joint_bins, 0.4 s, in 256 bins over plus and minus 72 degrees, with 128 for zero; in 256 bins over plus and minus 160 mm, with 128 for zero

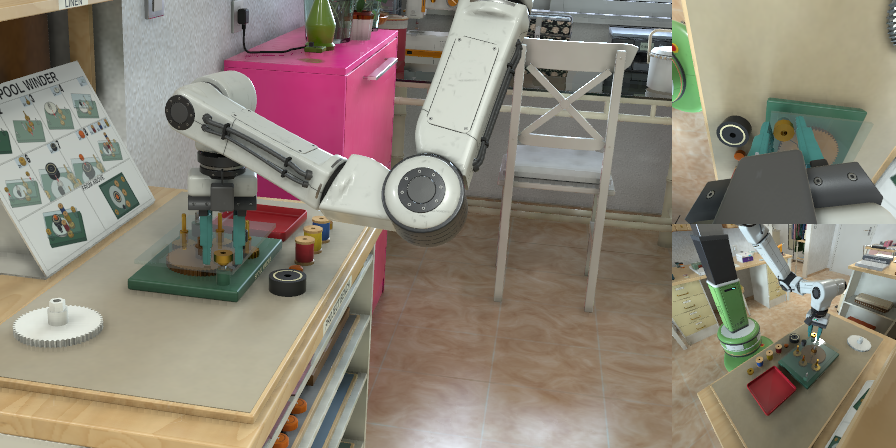R joints -82 33 85 110 -34 -109 -123, 695 72 76, 0 0 -100, 95 31 0, 34. Torso joints 512. Base. Camera 281 1294 554, 19 -93 -32, -98 -21 3

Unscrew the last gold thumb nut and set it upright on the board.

131 141 137 126 115 137 167 92 129 128 128 128
